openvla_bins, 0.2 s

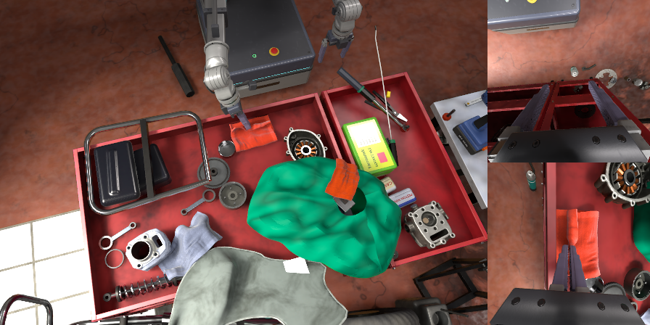R 12 -131 1243, 38 49 78, 17 80 -58, 3. L 336 -404 1370, -1 35 94, 97 -24 9, 80. Camera 1150, 1 -35 -94

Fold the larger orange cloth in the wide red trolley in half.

128 128 128 128 128 128 64 128 128 128 128 128 128 255
